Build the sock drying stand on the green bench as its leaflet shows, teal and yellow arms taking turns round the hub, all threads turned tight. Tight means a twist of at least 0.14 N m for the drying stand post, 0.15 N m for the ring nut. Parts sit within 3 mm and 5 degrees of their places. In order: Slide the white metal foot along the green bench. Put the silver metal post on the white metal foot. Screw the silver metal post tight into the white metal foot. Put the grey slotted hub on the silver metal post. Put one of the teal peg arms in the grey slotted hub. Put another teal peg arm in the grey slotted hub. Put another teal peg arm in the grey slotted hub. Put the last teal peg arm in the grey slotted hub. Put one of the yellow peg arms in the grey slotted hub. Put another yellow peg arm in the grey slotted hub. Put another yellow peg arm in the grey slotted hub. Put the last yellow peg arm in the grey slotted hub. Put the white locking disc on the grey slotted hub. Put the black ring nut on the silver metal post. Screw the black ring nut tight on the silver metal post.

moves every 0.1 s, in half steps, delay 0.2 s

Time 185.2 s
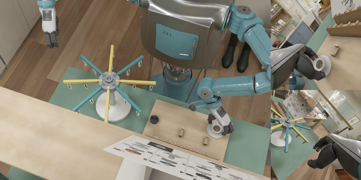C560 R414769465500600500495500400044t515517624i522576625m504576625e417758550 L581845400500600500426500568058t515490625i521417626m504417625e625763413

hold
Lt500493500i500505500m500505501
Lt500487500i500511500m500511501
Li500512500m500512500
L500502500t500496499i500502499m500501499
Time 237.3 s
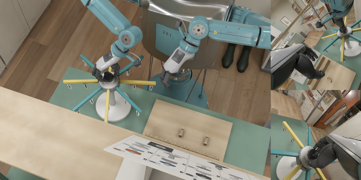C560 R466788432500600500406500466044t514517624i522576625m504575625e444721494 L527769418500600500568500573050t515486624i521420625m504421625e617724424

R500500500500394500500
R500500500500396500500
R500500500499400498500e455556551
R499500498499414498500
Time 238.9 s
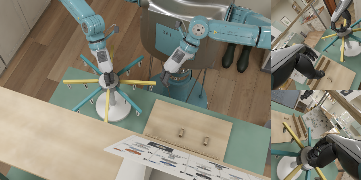C560 R466788432501600500524500403038t515520624i521573625m504573625e421740517 L527769418500600500568500573050t515486624i521420625m504421625e617724424

R499500498500532500500t502516496i500491498
R499500498500552500500t502517496i500490498e519466489
R499500498502574499500t502519495i499488497m500495499
R499500498502590499500
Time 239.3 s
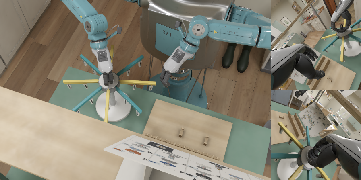C560 R466788432501600500511500401033t515523624i521571625m504570624e422738516 L527769419500600500568500573050t515486624i521420625m504421625e617724425

R499500498501596502500
R499500498501598502500e564444436
R497500499501598502500
R498500501501598502500
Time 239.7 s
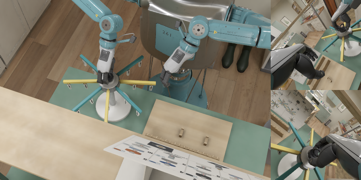C560 R466788432501600500452501412032t514523624i521571625m504570624e429728508 L527769418500600500568500573050t515486624i521420625m504421625e617724425

R498500501501584502500e561476441
R498500501501566502500
R498500501501540502500
hold
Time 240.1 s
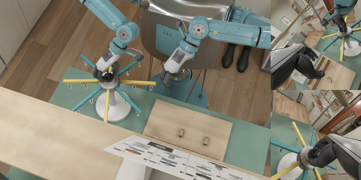C560 R466788432501600499408500462032t514523624i521571625m504570624e443721495 L527769418500600500568500573050t515486624i521420625m504421625e617724425

Rt505519496
hold
R498500501500502500500t506522495i499487497m500495499
R498500501500518500500t506525493i499485496m500494498
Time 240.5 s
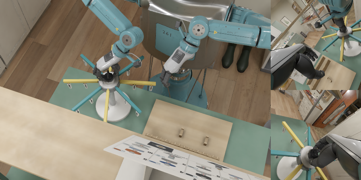C560 R466788432500600499402500478032t513523624i521571625m504570624e446720491 L527769418500600500568500573050t515486624i521420625m504421625e617724425

R498500501500536500500t507527492i499483496m500492498
R498500501500544500500
R498500501500546500500m501493498
R499500503502546499500e526500478
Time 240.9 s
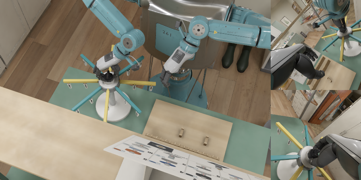C560 R466788432500600499400500495032t513523624i522570625m503569624e448720489 L527769418500600500568500573050t515486624i521420625m504421625e617724424

R499500503502546499500
R500500500500546500500
R500500500500544500500
R500500500500540500500t510527492
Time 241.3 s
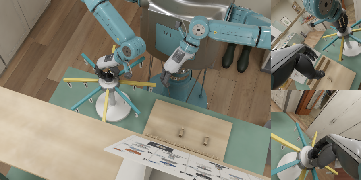C560 R466788432500600500404500528031t511523624i522570625m504569625e453720484 L527769418500600500568500573050t515486624i521420625m504421625e617724425

R500500500500536500500
R500500500500524500500t512527492
hold
hold
